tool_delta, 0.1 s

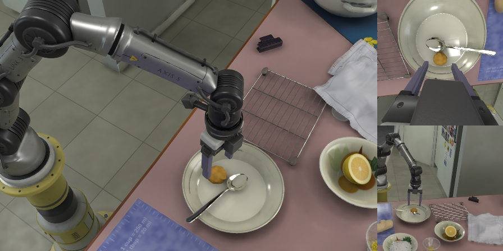R 61 706 397, 0 100 0, -72 0 -70, 60. Camera 1673, 0 82 58, 100 1 0

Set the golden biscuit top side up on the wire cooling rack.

R501501509500500500500
